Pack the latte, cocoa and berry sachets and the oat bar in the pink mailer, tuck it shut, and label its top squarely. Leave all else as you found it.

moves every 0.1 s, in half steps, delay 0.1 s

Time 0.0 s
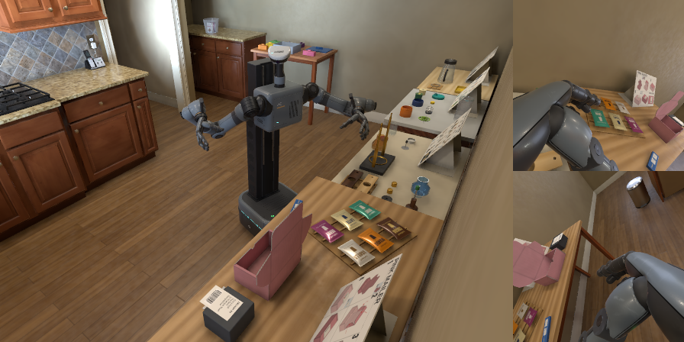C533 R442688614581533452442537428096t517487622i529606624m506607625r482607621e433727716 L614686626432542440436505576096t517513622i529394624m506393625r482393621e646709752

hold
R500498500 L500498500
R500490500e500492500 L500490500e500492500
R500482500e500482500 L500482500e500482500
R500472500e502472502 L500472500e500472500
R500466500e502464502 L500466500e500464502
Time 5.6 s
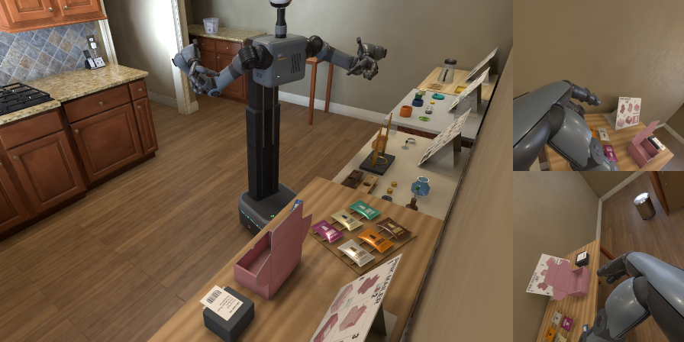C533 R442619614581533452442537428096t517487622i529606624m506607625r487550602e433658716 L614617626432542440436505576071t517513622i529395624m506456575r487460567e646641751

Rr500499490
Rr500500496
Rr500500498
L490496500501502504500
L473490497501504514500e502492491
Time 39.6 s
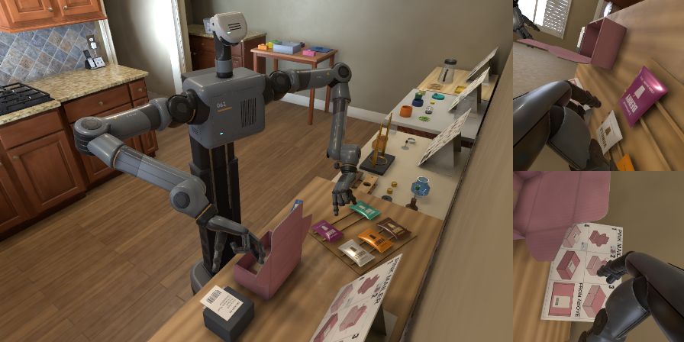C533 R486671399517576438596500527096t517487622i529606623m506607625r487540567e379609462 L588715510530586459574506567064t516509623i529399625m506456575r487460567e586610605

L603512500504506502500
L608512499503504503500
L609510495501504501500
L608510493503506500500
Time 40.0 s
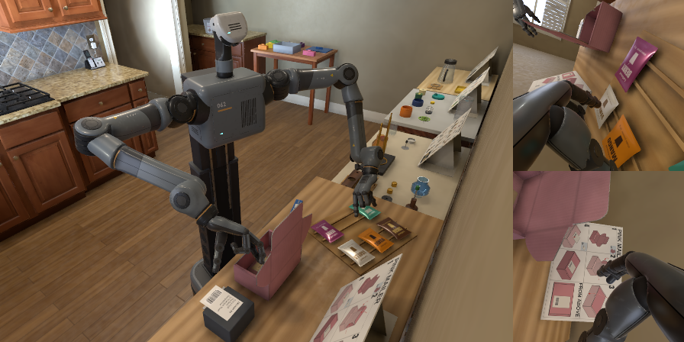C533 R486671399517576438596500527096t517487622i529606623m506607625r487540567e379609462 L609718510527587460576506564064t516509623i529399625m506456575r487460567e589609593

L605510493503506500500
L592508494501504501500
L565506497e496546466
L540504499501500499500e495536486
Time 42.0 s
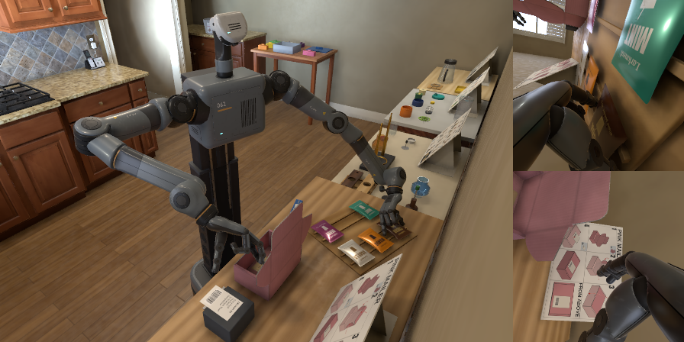C533 R486671399518576438596500527096t517487622i529606623m506607625r487540567e379609462 L638740506533577446580508560065t516509623i529398625m506456575r487460567e579650571

hold
L500504500t501494501i500502500
L500502500t501489501i499508500
Lt501486501i499512500
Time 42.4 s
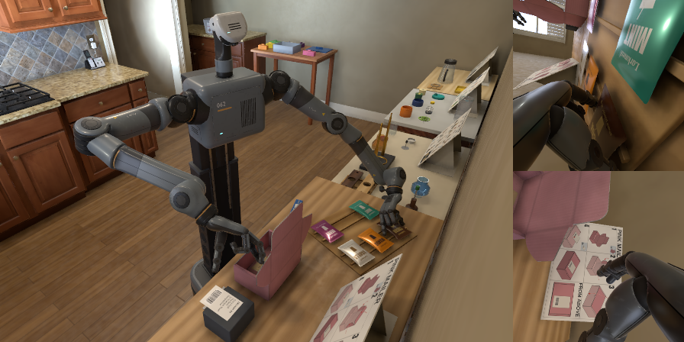C533 R486671399518576438596500527096t517487622i529606623m506607625r487540567e379609462 L638740506533577446580508560064t516508623i529398625m506456575r487460567e579650572

Lt501488500i499513500
L499504501t500501500i498514500
L497504500t500495501i499505501
L496502498t501487501i499511502m500500498r500500498
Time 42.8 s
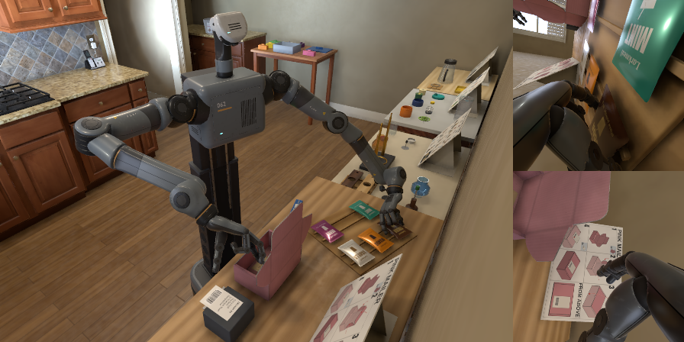C533 R486671399518576438596500527096t517487622i529606623m506607625r487540567e379609462 L638740507533577446579508560053t516501623i528406624m506456575r487460567e580650572

Lt501477501i499516501m500500497r500500497
L500494500t501477500i498520500
L500480500i498521500m500500497r500500497
L499456499i498521499m500500497r500500497
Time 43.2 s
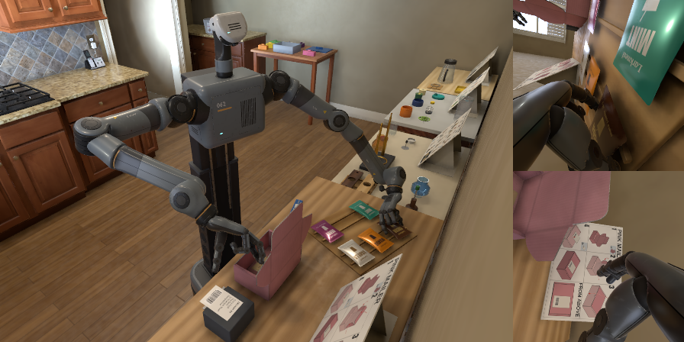C533 R486671399518576438596500527096t517487622i529606623m506607625r487540567e379609462 L638740507533577446580508560048t515497624i528409625m506456572r487460564e581647573

L489438500t503481500m500500497
L466432501501498501500m500500497r500500497
L439438502503498503500e522404559
L418446502503498503500m500500497r500500497e510414561
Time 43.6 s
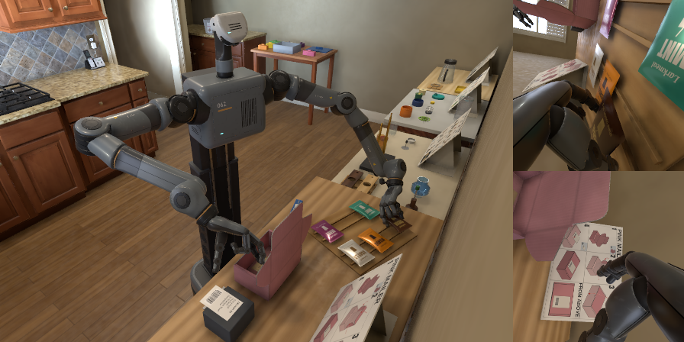C533 R486671399517576438596500527096t517487622i529606623m506607625r487540567e379609462 L635729507534578447579507561044t515495624i527414625m506456569r487460561e588631582

L404454502504496504500e502432561
L398460501504494504500m500500497r500499498e495448559
L395466501504496504500e491460555
L394468503503496506500e487470550
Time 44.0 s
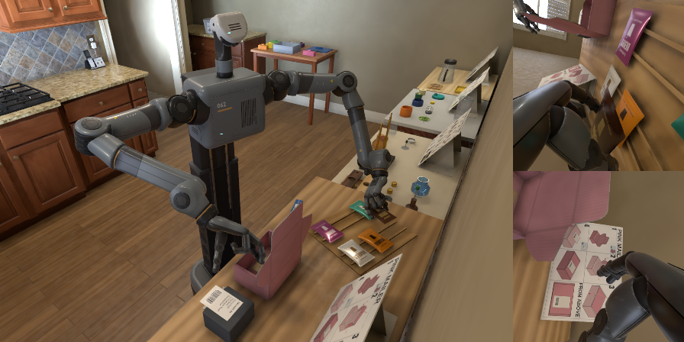C533 R486671399517576438596500527096t517487622i529606623m506607625r487540567e379609462 L616718507534580451576507564042t516494624i527414625m506456566r487460558e589615596

L398470501503496506500m500499498r500499499e485478549
L419476501503496503500e487488536
L441486500
L456490500501498501500
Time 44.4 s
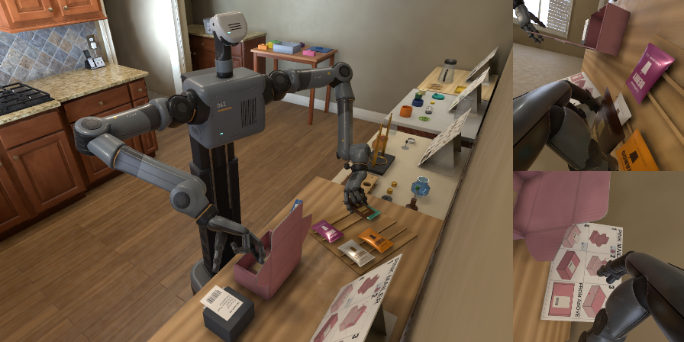C533 R486671399518576438596500527096t517487622i529606623m506607625r487540567e379609462 L596712508534582454574507567042t516494624i527414625m506455563r487458557e586610606

L459490500
L456488500501498501500
L452488501
L453488502501498501500
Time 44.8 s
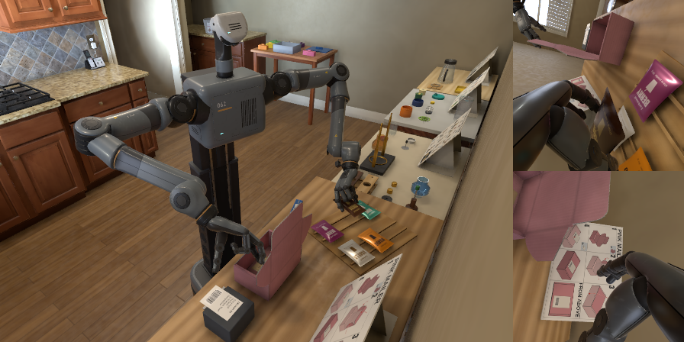C533 R486671398517577438596500527096t517487622i529606623m506607625r487540567e379609462 L586710508534583455573507568043t516494624i527414625m506455563r487458557e583613612

L459488503
L459488500500498500500
L452488498500496500500
L428482498
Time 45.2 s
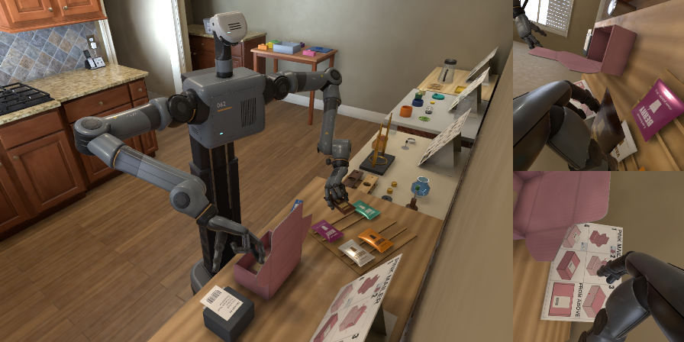C533 R486671399518576438596500527096t517487622i529606623m506607625r487540567e379609462 L577708508534583456572507569043t516494624i527414625m506455563r487458557e578621620

L404478499500496503500e459566535
L392476498501494501500e452578531
L394478494500492500500e445588520
L395482483500492500500
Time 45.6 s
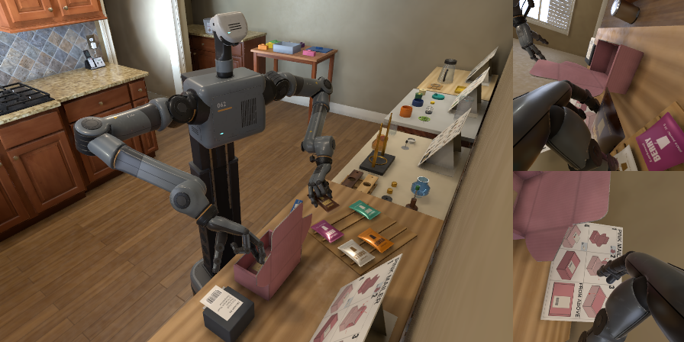C533 R486671399517576438596500527096t517487622i529606623m506607625r487540567e379609462 L558703508534584458570507571043t516494624i527414625m506455563r487458557e570635628

L396488470500492500500e453602478
L403494456500492503500
L409502442500492503500
L417512430501492501500
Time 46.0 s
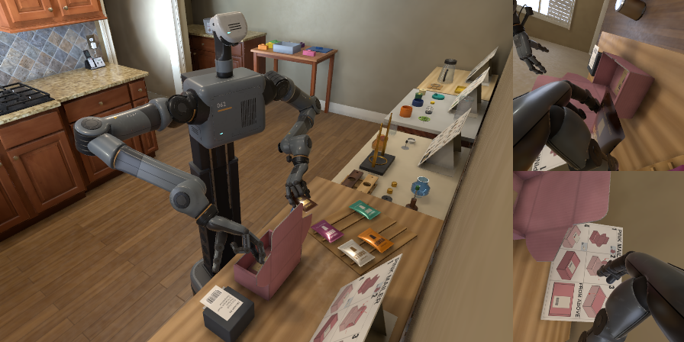C533 R486671399517576438596500527096t517487622i529606623m506607625r487540567e379609462 L537701502537584460565507576042t516494624i527414625m506455563r487458557e559657624

L427518421501492501500
L439522413503492503500
L446526409501490504500
L450528405500490503500
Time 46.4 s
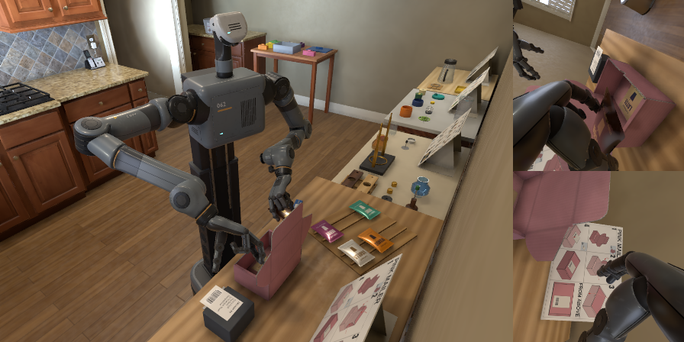C533 R486671399517576438596500527096t517487622i529606623m506607625r487540567e379609462 L521704486539585464560507580043t516494624i527414625m506455563r487458557e547677603

L454530406501492501500
L458528411501492501500
L464526419500492503500
L473520441500494503500
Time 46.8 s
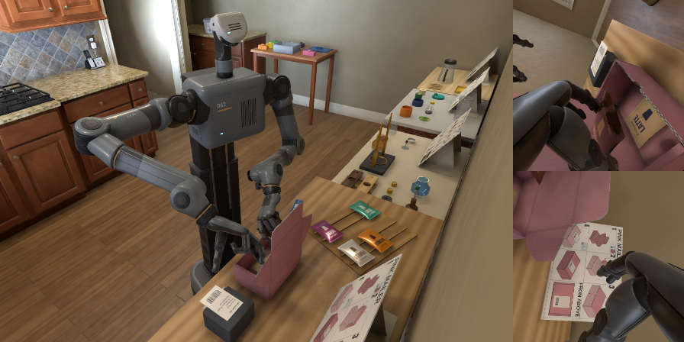C533 R486671399517576438596500527096t517487622i529606623m506607625r487540567e379609462 L511710466540586468554506584043t516494624i527414625m506455563r487458557e537684582

L484512465e495496462
L495506486e508496482
Le506498495
hold
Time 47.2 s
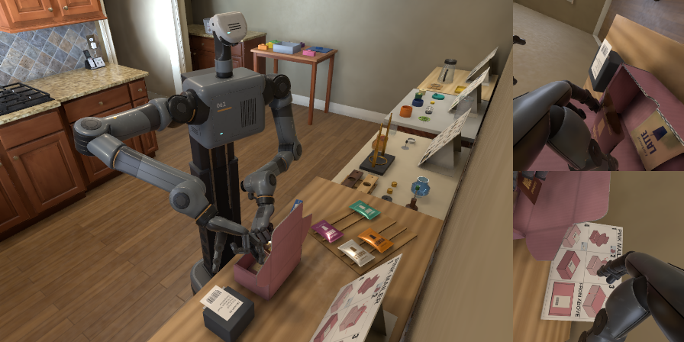C533 R486671398518576438596500527096t517487622i529606623m506607625r487540567e379609462 L506713457540586470551506586043t516494624i527414625m506455563r487458557e534684572

hold
hold
L500502500
L501512499
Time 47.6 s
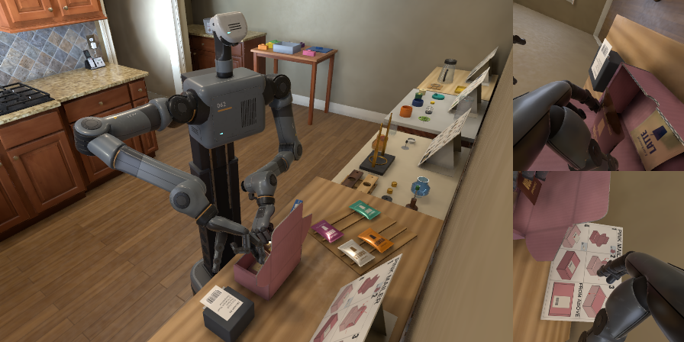C533 R486671399518576438596500527096t517487622i529606623m506607625r487540567e379609462 L506713457540586470551506586043t516494624i527414625m506455563r487458557e534684572

L503528500501500501500
L503552500503500503500
L503570497503500503500
L503576497501500504500e513496493
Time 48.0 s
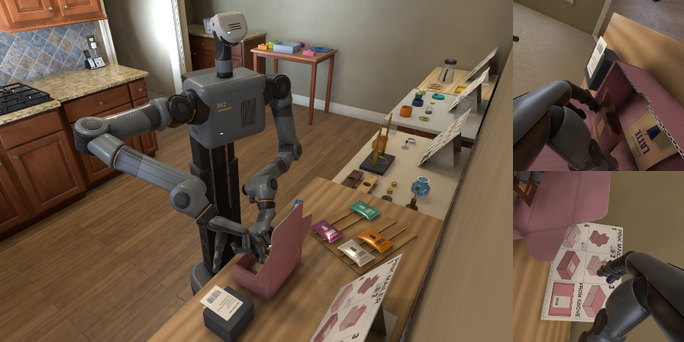C533 R486671399518576438596500527096t517487622i529606623m506607625r487540567e379609462 L507719456539587470551506586043t516494624i527414625m506455563r487458557e533684573

L503572497e519494491
L504558499501500501500
L500542500
L499526501
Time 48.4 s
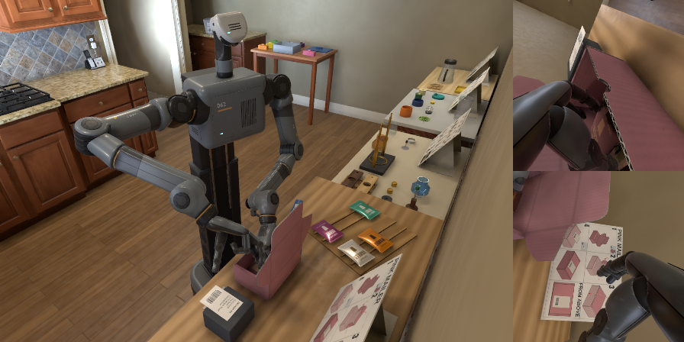C533 R486671398517576438596500527096t517487622i529606623m506607625r487540567e379609462 L508734456538588472551506586043t516494624i527414625m506455563r487458557e535683572

L499516501
L500508500
hold
hold
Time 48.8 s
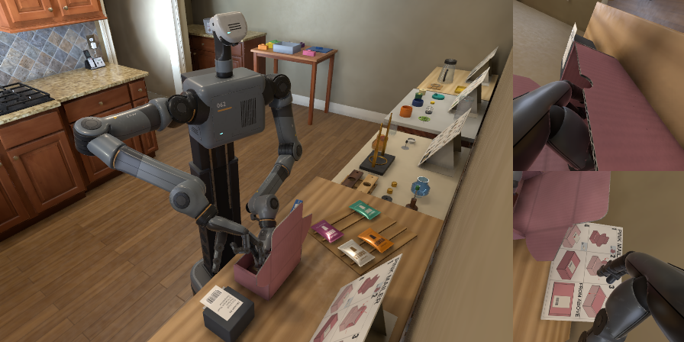C533 R486671399518576438596500527096t517487622i529606623m506607625r487540567e379609462 L507739456538588472551506586043t516494624i527414625m506455563r487458557e533684571

hold
L501498501t502488500i499512500r500499500
L501496501t501496500i500504500
L500488500t500501500i500499500r500501500
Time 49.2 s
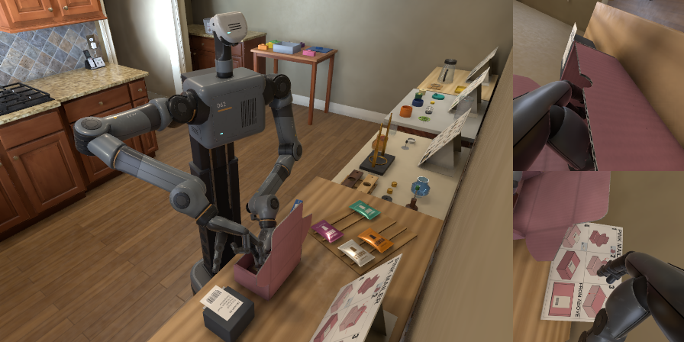C533 R486671399518576438596500527096t517487622i529606623m506607625r487540567e379609462 L507739456537588472551506586043t516494624i527414625m506455563r487458557e534684571

L500478500t500501500i500499500r500501500
L500464500t500501500i500499500
L500458500t500501500i500499500
L500464500t500505500i500494500m500500502r500500502
